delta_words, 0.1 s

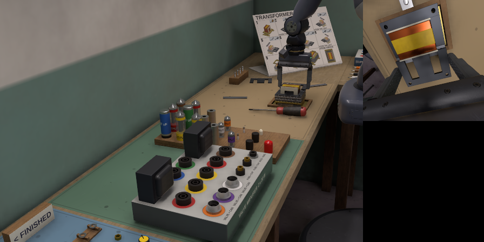R 398 467 1479, 0 100 0, -89 0 46, 95. Base. Camera 1329, -2 37 93, 100 7 0

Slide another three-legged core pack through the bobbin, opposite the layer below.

R left 2 up 1 near 5 close 9 B500500500
